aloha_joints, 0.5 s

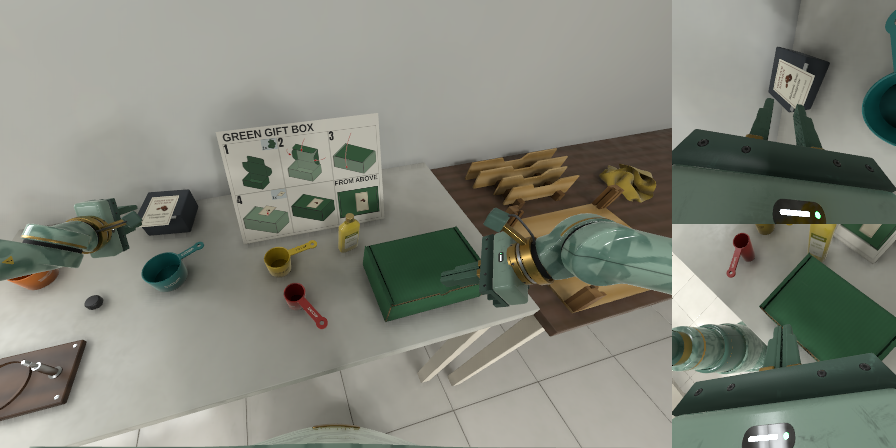R joints 69 76 -90 128 94 -45 -10, 369 -210 1032, 24 57 -79, 93 -36 3, 1. L joints 78 74 -109 96 8 -32 18, 547 481 1007, 83 11 -55, -54 -8 -84, 29. Torso joints 441. Base. Head 0 49. Camera 113 0 1476, 66 0 -75, 0 -100 0
[1.358, 1.289, -1.908, 1.672, 0.146, -0.555, 0.307, 0.26, 1.196, 1.320, -1.566, 2.230, 1.638, -0.784, -0.169, 0.01, 0.441, 0.000, 0.000, 0.000, 0.002, 0.850]

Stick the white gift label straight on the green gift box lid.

[1.166, 1.128, -1.810, 1.417, -0.111, -0.470, 0.508, 0.26, 1.196, 1.320, -1.566, 2.230, 1.638, -0.784, -0.169, 0.05, 0.441, 0.000, 0.000, 0.000, 0.001, 0.850]
